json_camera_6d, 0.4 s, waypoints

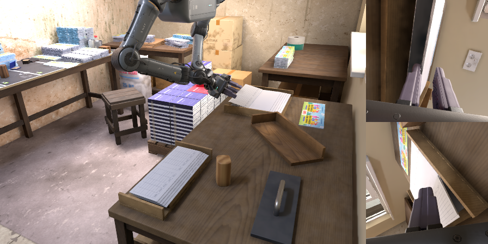R 249 -132 1436, 86 38 35, -48 83 30, 0. L 320 -187 1663, 86 42 -30, 21 -82 -53, 22. Base. Camera 619, -3 -90 -43
{"right": {"position": [0.249, -0.132, 1.436], "rotation": [0.175, 0.421, -0.890, -0.481, 0.825, 0.296], "gripper": 0.000}, "left": {"position": [0.320, -0.187, 1.663], "rotation": [0.466, -0.389, 0.794, 0.214, -0.822, -0.528], "gripper": 0.022}, "base": [0.000, 0.000, 0.000]}

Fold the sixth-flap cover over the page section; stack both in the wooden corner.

{"right": {"position": [0.306, -0.118, 1.413], "rotation": [0.445, 0.375, -0.813, -0.408, 0.893, 0.189], "gripper": 0.000}, "left": {"position": [0.320, -0.193, 1.660], "rotation": [0.466, -0.386, 0.796, 0.174, -0.842, -0.511], "gripper": 0.000}, "base": [0.000, 0.000, 0.000]}
